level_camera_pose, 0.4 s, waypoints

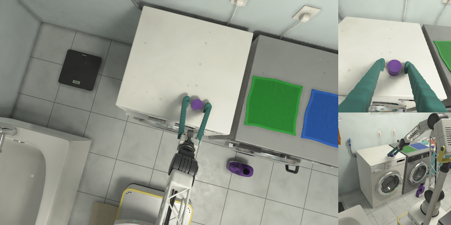R 146 1288 167, 22 71 67, 95 0 -31, 82. Camera 2171, 1 99 10, 100 -1 0
R536822292522571567595500469082

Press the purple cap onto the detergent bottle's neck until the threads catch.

R536822292522571567595500469042
